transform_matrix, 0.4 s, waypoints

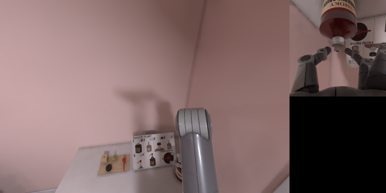R 548 -177 204, 71 -10 -70, 15 99 1, 42, tips 0 -33 175, 30 122 160, 0 32 178, -30 114 166. Base. Camera 34 157 979, 92 0 -39, 0 -100 0
matrix: -0.693 0.150 0.706 0.548 0.114 0.989 -0.098 -0.177 -0.712 0.013 -0.702 0.204; gripper: 0.042; thumb: 0.000 -0.033 0.175; index: 0.030 0.122 0.160; middle: 0.000 0.032 0.178; ring: -0.030 0.114 0.166
base: 0.000 0.000 0.000

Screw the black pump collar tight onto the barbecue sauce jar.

matrix: -0.681 -0.039 0.731 0.547 -0.068 0.998 -0.010 -0.134 -0.729 -0.057 -0.682 0.246; gripper: 0.068; thumb: 0.000 -0.047 0.175; index: 0.030 0.124 0.157; middle: 0.000 0.044 0.178; ring: -0.030 0.120 0.161
